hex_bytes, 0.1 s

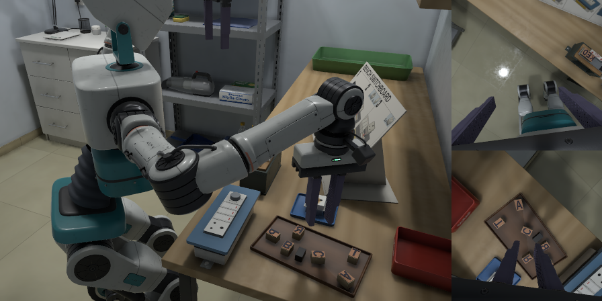R 196 483 587, 0 100 1, -98 0 -19, 30. L -27 255 1165, 0 100 0, 38 0 -93, 128. Base. Camera 595, 0 49 87, 100 -1 0

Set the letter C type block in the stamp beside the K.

8317F78948037F78C9C45800800800800800800000800800800
